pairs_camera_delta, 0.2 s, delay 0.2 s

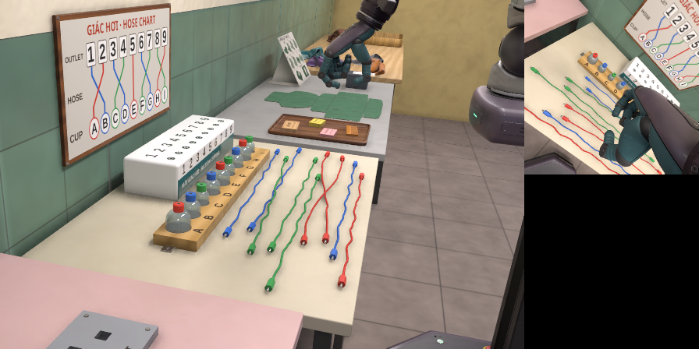R 179 -182 1155, 14 93 34, -98 9 16, 14, tips 17 26 106, 17 67 108, 6 44 74, -10 40 66, -22 39 60. Base. Camera 566, 6 -93 -35

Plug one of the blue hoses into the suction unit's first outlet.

position x=+21 y=+19 z=+138 rotation rx=+0.9 ry=-2.2 rz=-4.2 thumb thumb_x=+0 thumb_y=+0 thumb_z=+0 index index_x=+0 index_y=+0 index_z=+0 middle middle_x=+0 middle_y=+0 middle_z=+0 ring ring_x=+0 ring_y=+0 ring_z=+0 little little_x=+0 little_y=+0 little_z=+0 | base forward=+0 left=+0 turn_left=+0.0
